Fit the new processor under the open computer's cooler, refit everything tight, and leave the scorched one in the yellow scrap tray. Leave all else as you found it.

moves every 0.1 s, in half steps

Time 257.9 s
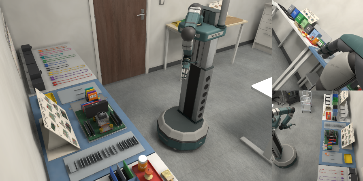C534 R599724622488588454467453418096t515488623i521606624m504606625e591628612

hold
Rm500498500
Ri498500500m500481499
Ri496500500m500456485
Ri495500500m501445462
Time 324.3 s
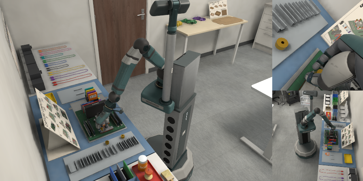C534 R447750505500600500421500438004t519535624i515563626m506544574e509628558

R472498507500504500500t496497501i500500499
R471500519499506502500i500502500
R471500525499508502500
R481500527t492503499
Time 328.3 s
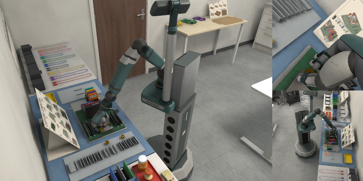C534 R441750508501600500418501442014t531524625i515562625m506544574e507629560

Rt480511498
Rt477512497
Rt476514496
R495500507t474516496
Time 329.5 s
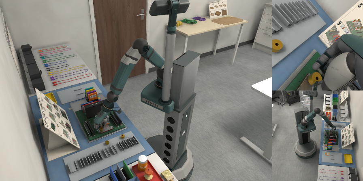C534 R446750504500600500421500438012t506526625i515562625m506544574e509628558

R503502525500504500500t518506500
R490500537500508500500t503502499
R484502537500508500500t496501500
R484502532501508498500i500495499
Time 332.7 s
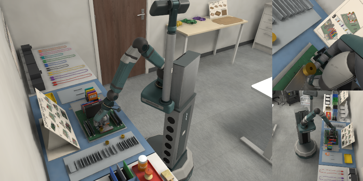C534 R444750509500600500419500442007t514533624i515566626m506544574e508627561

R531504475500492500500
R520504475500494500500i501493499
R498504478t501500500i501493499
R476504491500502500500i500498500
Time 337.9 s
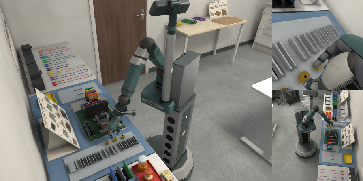C534 R468748491500600500434500425018t515524625i515570626m506543574e519624554

R488470544500508500500
R483454568500514500500t500506500i500493500
R481446580500516500500t500504499i500494499
R478442588500518500500t501513496i502486496m500500498
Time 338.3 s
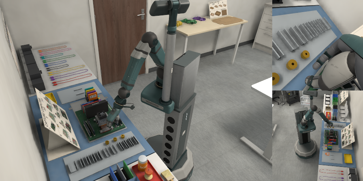C534 R465740503500600500428500431008t515530625i515563626m506544574e523618564

R474440591500520500500t500501500i500499500m500500501
R471446594501520498500m500500501
R464452595503522499500i499507502m500500501
R451468595502524501500
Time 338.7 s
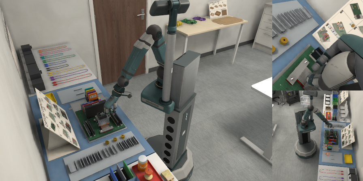C534 R459729521500600499418500442005t515532624i515561625m506544575e530612576

R441484595502526501500
R433498594502526501500
R431508592502526501500
R446538580500522500500
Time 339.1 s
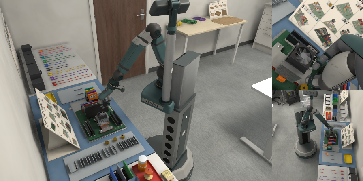C534 R449727537500600500410500456006t515532624i515562626m506544574e528612581

R462570562500516500500
R476592540502510501500
R486594525
R494576515
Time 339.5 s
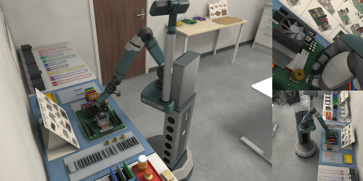C534 R442743548500600500406500465006t515532624i515562626m506544574e514618578

R499554508
R505528504500500500500
R509510499
R515500489500496500500
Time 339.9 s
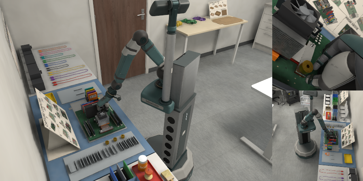C534 R443751548500600500406500466006t515532624i515562626m506544574e509621577

R519500477500494500500
R522500470500492500500
R522502465500490500500i501495499
R507502471i501492498
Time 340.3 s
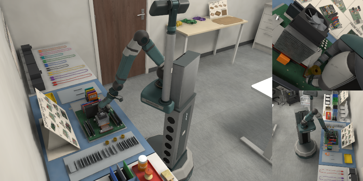C534 R446751543500600500408500461010t515532624i514569627m506544574e510621575

R487500482i501490498
R476498502500504500500i501493498
R475500521500508500500i500499500
R476500529500510500500i499502500
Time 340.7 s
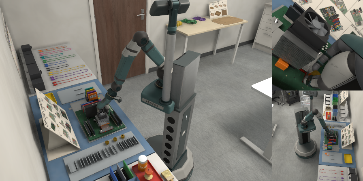C534 R443751543500600500408500462009t519527625i516559625m506544574e509622574

R475500531500508500500t495505499i499503501
R481500523t493509498
Rt495512497
Rt498510498
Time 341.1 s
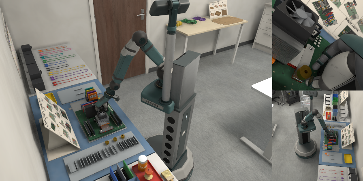C534 R440751547500600500406500465007t513531624i515562626m506544574e507622576

R500500500t500506499
R502500501
R513500505t502502500
R525498507t502500500
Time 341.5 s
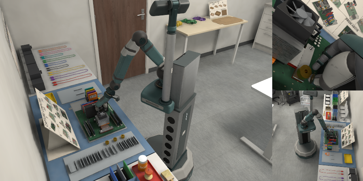C534 R440751547500600500406500465002t512536623i515562626m506544574e508622576

R529498496500498500500t503499500
R525500479500494500500t502497500
R522502470500492500500t501496501
R521502467501490498500i501495499
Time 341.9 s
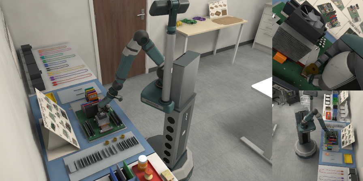C534 R445750545499600500407499462008t515533624i514569627m506544574e510621575

R506502472i502492498
R487500484i501491498
R476498502500504500500i501493498
R475500521500508500500i500499500
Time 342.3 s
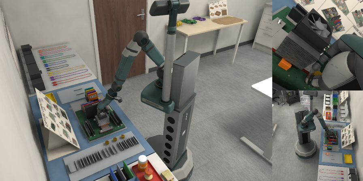C534 R444751542500600500408501460007t516530625i516560625m506544574e509622574

R475500531499510502500i500502500
R477500532499508502500t496505499i499503501
R495500526t494509498
R513500516500502500500t496511497
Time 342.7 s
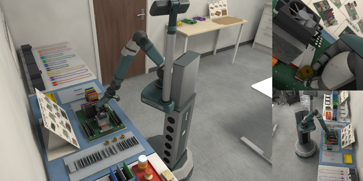C534 R441751547500600500406500465011t515527625i515562625m506544574e508622576

R526498499500498500500t498509498
R524498481500494500500t500501500
R524500471500490500500t501498501
R522502465500490500500t502497501i501495499
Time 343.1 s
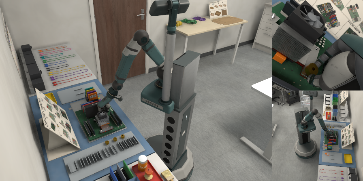C534 R445750545500600500407500462008t513533624i514569627m506544574e510621575

R506502472t502498500i501491498
R487500484t501499500i501490498
R476500502501502498500i501493498
R475500521500506500500i500499500
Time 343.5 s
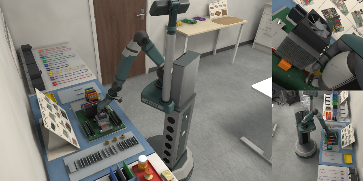C534 R444751542500600500408500460007t516530625i516559625m506543574e509622574

R475500531500510500500i500502501
R477500534500510500500t495505499i499503501
R495500526t494509498
R513498516t496511498
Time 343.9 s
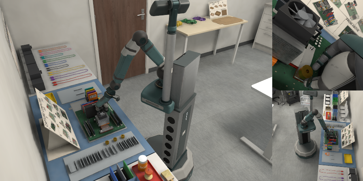C534 R441751547500600500406500466010t514528625i515562626m506544574e508622576

R527498497500496500500t498508498
R526500482500494500500t500501500
R524502471500492500500t501498501
R521502467500490500500t502497501i501495499
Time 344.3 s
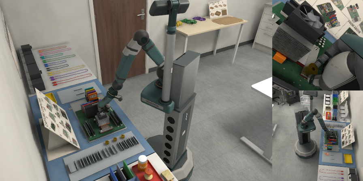C534 R444750546500600500407500463007t513534624i514568627m506544574e510621575

R506502472i501492498
R487502484i501491498
R476500502500504500500i501493498
R476500519500508500500i500499500
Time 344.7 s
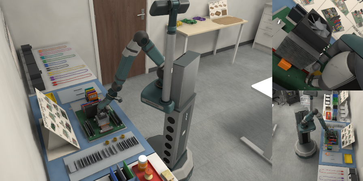C534 R444751541500600500408500460007t515531625i515561625m506543574e509622574

R476500529500508500500i500502500
R477500534500508500500t496505499i500502501
R494500528t494509498
R515498516t496511497
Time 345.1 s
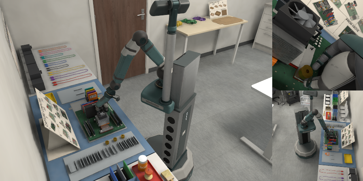C534 R441750547500600500406500465010t515528625i516562625m506544574e508622576

R527498497500498500500t498508498
R524498481500494500500t500501500
R522502470500490500500t501498501
R523502466500490500500t502497501
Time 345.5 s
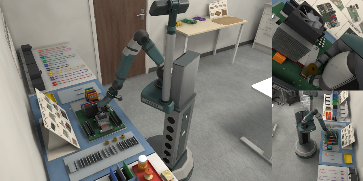C534 R445750545500600500407500462008t513533624i514569627m506544574e510621576

R508502473i501492498
R487500484i501491498
R474500501500504500500i500493498
R473500520500506500500i500499500
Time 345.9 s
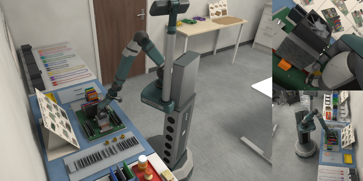C534 R444750542500600500408500460008t517529625i516560625m506543574e509622574

R475500531500508500500i500502500
R478502535500508500500t495505499
R495500526500506500500t494509498
R513498516t496511498i500501501
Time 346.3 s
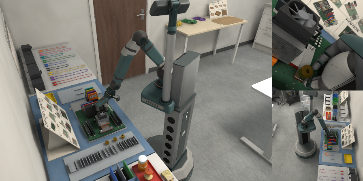C534 R441750547500600500406500465010t515528625i516562625m506544574e508622576

R527498497500498500500t498508498
R526498482499494502500t501501500
R524502471500490500500t502498500
R521502467500490500500t502497501
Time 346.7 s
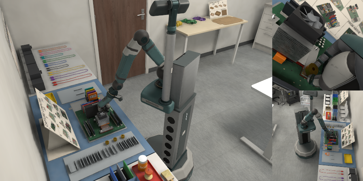C534 R445750545500600500407499462008t514533624i514569627m506544574e510621576

R506502472i501491498
R487500484i501490497
R476500502501502498500i500493498
R475500521500506500500i499500500
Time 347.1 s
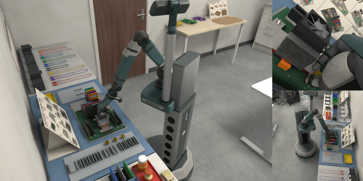C534 R444750542500600500408500460007t516530625i516559624m506544574e509622574

R475500531500508500500i500503501
R477500534500510500500t495504499
R495500526t494509498
R513498516t496511497
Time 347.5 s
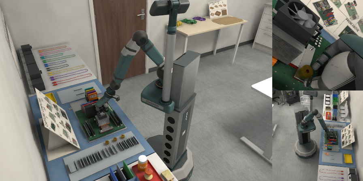C534 R441750547501600500406501466010t515528625i516562625m506544574e508622576

R527498497499496502500t498508498
R526498482500494500500t500501500
R524502471500492500500t502498501i500499500
R521502467500490500500t502497501i500495499
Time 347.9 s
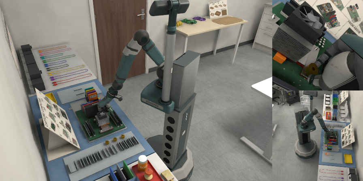C534 R445750545500600500407500462008t514533624i514569627m506544574e510620576

R506500472i501491498
R487500484i501490498
R476500502501504498500i501492498
R475500521500508500500i500499500
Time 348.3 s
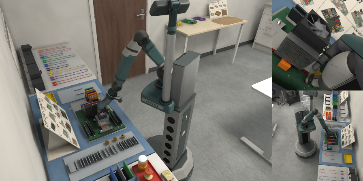C534 R444750542500600500408500460007t516530625i516560625m506543574e510621574

R476500529500508500500i500502501
R475500531500508500500t496505499i500503501
R481500523t494508498i500502500
R488500510499502502500t495511498
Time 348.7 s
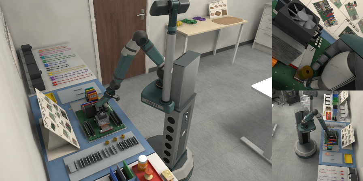C534 R440750547501600500406501465012t515526625i516562625m506544574e508622576

Rt498510498
R500500500t500507498
R504500501t501504499
R513498505t502502499
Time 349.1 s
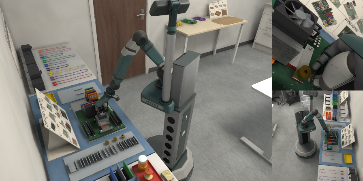C534 R440750547500600500406500465003t512535623i516562625m506544574e508622576

R523498507t502500500
R529500496500496500500t502499500
R527500480500494500500t502497501
R524502471500492500500t501496501
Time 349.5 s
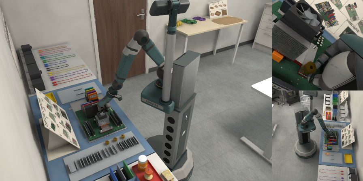C534 R444750546499600500407499463006t514535623i515567626m506544574e510621576

R521502467501492498500t501498501
R506502472501494498500t501504499i502489498m500500499
R485500484t501510497i502484496m500500497
R474500501500502500500t501514496i502483495m500500497
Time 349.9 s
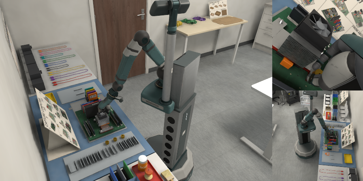C534 R445750541500600500408500460001t516535623i516559624m506544573e510621574

R473500520500506500500t499496501i499503501m500500501
R474498531500510500500t496494502i499508503
R477500538500510500500t490494501i498510503
R494500534499506502500t488499500i499504501
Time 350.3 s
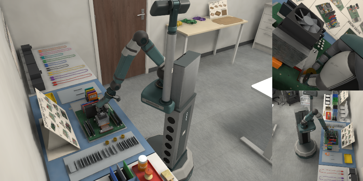C534 R441750546501600500406501465015t522523626i515562626m506544574e509622576

R512500519t488507498i500501500
R527500497500496500500t496505499i500499500
R527498480500492500500t500503500
R522502470500490500500t503502500
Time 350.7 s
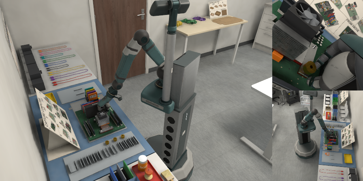C534 R444750547500600500407500464010t512530624i514567627m506544574e510621576

R521502467500490500500t503501500i501495498
R506500472i501491498
R487500484i502490498
R476500502501504498500i501493498
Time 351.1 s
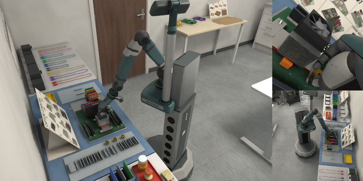C534 R445750541500600500409500460006t515531624i515562625m506544574e510621574

R476500519500508500500i500499499
R476500529500510500500i499502500
R477500534500508500500t496505499i499503501
R494500528499506502500t495508498
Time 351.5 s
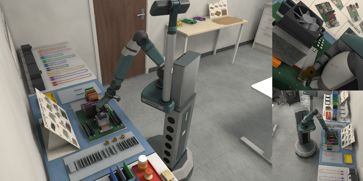C534 R441750546501600500406501465012t515525626i515561625m506544574e508622576

R515498516499502502500t499509498
R527498497500496500500
R524498481500492500500t501500500
R522502470500492500500
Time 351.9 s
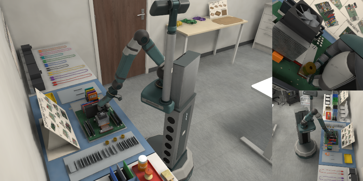C534 R444750547500600500407500464006t514533624i515564626m506544574e510620576

R523504468500492500500t501498500
R505504474501494498500i501493499
R484504485t500499500i501492498
R473504505500504500500i501494499
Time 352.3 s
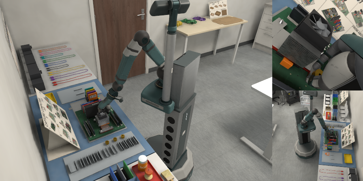C534 R445750541500600500408500460006t515531624i515562625m506544574e510621574

R477502521500508500500i500499500
R492500522i500502500
R503502514t496505499
R507500505t497507499i500501500
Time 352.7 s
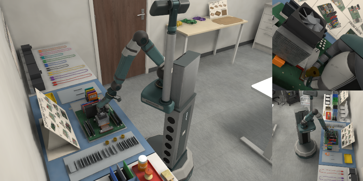C534 R443751544500600500407500463011t516527625i516563625m506544574e509622575

R504494501t498507499
R502488501
R500482500t499506499
R500476500i500497499
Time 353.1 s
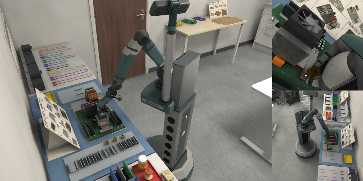C534 R444749545500600500407500463009t514530625i515565626m506544574e511620576

R500474500i500496499
R500482500i500495499
Rt501505499i500494499
R501500498
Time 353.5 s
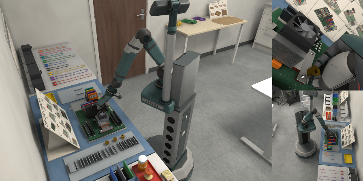C534 R443745545500600500407500463009t514531625i515565626m506544574e513619577

Ri500493499
hold
Ri501492499
R499490502t501506499i501492498
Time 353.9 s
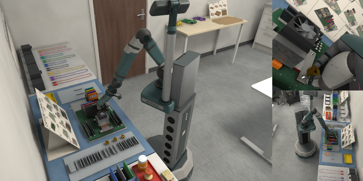C534 R444745544500600500407500463009t514530625i515564626m506544574e513619577

R499466502t502509498i502490497m500500498
R503438499t502511497i502489497m500500497
R507414494500498500500t501511497i501491497m500500497
R517414478500494500500m500500497
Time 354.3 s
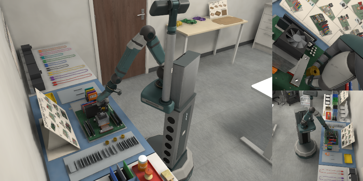C534 R444734544500600500407500462009t515530625i515563626m506544572e522614580

R536442449500484500500m500500497
R553476426500478500500
R563496413500474500500m500500497
R569508413500474500500
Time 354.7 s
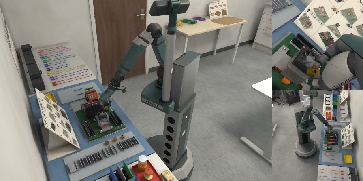C534 R451727534500600500412500452008t515531625i515564626m507544569e530611580

R577522420500474500500m500500497
R582536428499476497500
R587548439499476497500m500500497
R587554445498476499500
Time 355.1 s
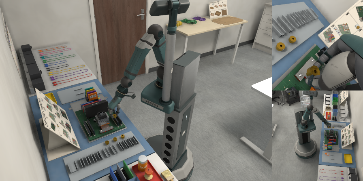C534 R468733518500600501424500436008t515531625i515564626m507544565e531612575

R590556448498476499500
R587558450498476499500m500501498
R582560452498478499500
R570564460499480497500
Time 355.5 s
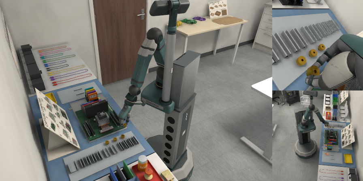C534 R485744508499600500435500424009t515531625i515564626m507545563e529615566

R547562473501488498500
R525556486498494499500
R511540493
R507526498
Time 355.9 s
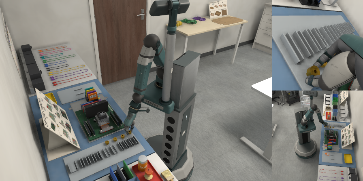C534 R491755505500600500440500420009t515531625i515564626m507545562e525621556

R503510499500500500500
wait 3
Rt500506499i501494499
Rt500501500i500499500
Rt500498500i500502500
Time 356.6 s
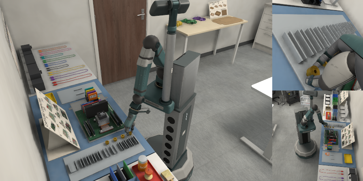C534 R491757505500600500440500420010t515530625i515565626m507545562e524622555

Rt500496500i500504500
Rt500492499i500507499m500500502
Rt500491499i500508499
Rt500494500i500505500m500498507
